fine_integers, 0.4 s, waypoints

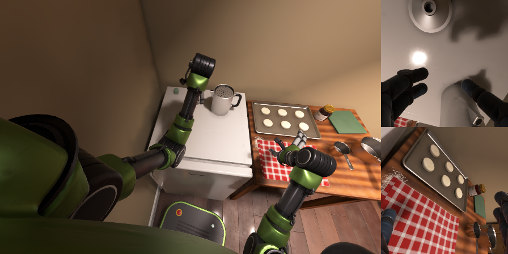R 542 -291 968, 84 -19 -51, 36 -51 78, 126, tips 0 -75 146, 12 74 147, -12 74 147. L 624 162 1033, 0 -1 -100, 90 43 0, 44, tips 0 31 146, 12 -30 146, -12 -30 147. Base. Camera 101 22 1577, 52 18 -83, 32 -95 0
54153,-29115,96783,20597,10111,10215,12610,0,-7486,14559,1152,7367,14673,-1152,7366,14673,62385,16221,103308,16705,26554,-73,4417,0,3138,14557,1152,-2971,14636,-1152,-3006,14686,0,0,0

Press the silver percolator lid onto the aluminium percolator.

54132,-29073,96802,20585,10103,10214,12610,0,-7483,14560,1152,7360,14675,-1152,7360,14675,53071,24859,93005,14470,27905,39,4407,0,3120,14593,1152,-2982,14630,-1151,-2995,14693,-20,-5,-1
